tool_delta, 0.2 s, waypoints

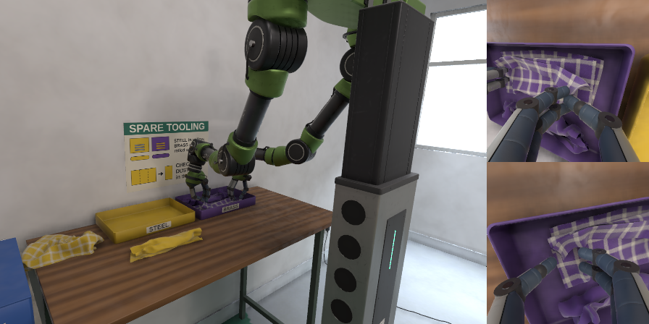R -15 467 1367, -13 98 -12, -78 -18 -60, 30, tips 0 -24 145, 12 23 146, -12 23 147. L -165 442 1243, 28 93 25, -71 38 -59, 0, tips 0 2 144, 12 -6 148, -12 1 146. Base. Camera 1344, 1 21 98, 100 -4 0

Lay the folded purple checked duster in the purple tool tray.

R500500497499500497501t500500500i500500500m500500500 L500501498t500477485i500523487m500517490 B500500500
